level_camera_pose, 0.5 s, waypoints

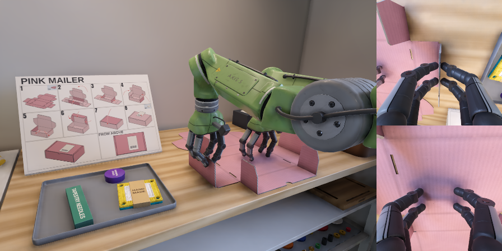R 250 334 775, -4 100 7, -88 -1 -47, 59, tips 18 -39 147, 18 37 147, -18 38 147, -18 -38 147. L 58 285 615, 4 99 14, -88 11 -46, 3, tips 19 9 147, 18 -9 147, -18 -8 147, -18 11 147. Base. Camera 353, 1 29 96, 100 -3 0
R563583444496600507412499453059t500500500i500500500m500500500r500500500 L514571404504599514412511454003t500500500i500500500m500500500r500500500 B500500500

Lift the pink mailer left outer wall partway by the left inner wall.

R563587443496600508412500453061t500503500i500504502 L519565407496599510412501453000t500489495i500515493m500516493r500486494
